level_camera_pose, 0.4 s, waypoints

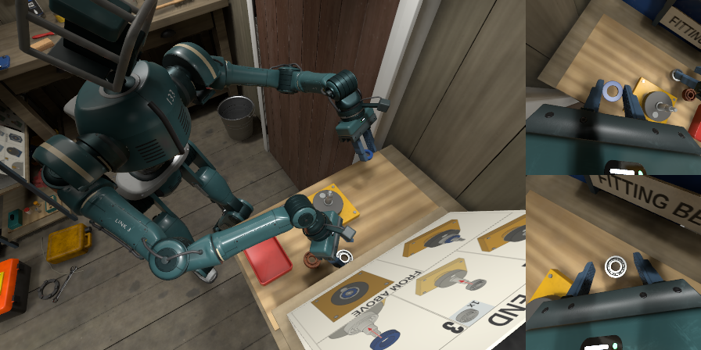R 159 726 256, 58 79 -19, -32 0 -95, 69. L 245 623 507, 41 83 -38, -69 0 -73, 34. Base. Camera 792, -7 81 58, 100 8 0
R540682314558579481468500405069 L561656377541583462431500427034 B500500500

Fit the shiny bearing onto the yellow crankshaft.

R540690315558579481468500405056 L561656377541583462431500427001
